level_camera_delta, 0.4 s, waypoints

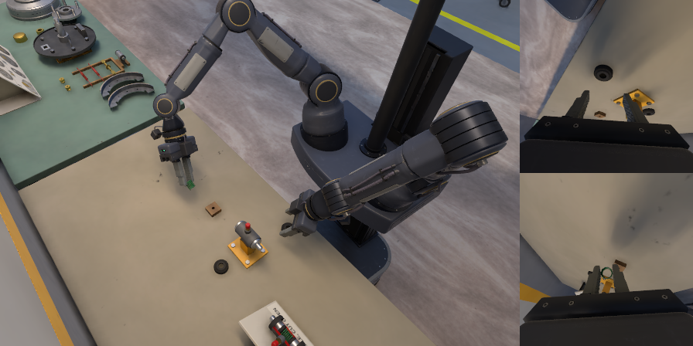R -199 859 645, 21 79 -58, 53 41 74, 22. L 99 882 516, -46 87 19, -26 7 -96, 62. Base. Camera 946, 2 79 62, 100 -2 0

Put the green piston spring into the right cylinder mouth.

R572499441498512460494 L506526514492511499500 B500500500
